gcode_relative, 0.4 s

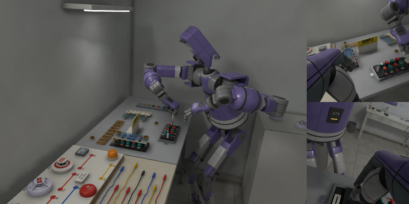R 300 -46 933, -20 -16 -97, -64 77 0, 2, tips 15 34 124, 16 57 125, 7 45 62, -11 43 55. L 361 297 1062, -27 -32 -91, -76 64 0, 96, tips 15 12 123, 21 -106 124, 4 -106 125, -13 -107 122. Base. Camera 1111 1274 1582, -42 -84 -35, -90 43 5

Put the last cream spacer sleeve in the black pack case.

T1 G91 G1 X-2.1 Y-1.8 Z-3.4 A2.1 B-0.6 C0.0 S0.0
T1 M100 (thumb) 1.0 0.7 -0.8
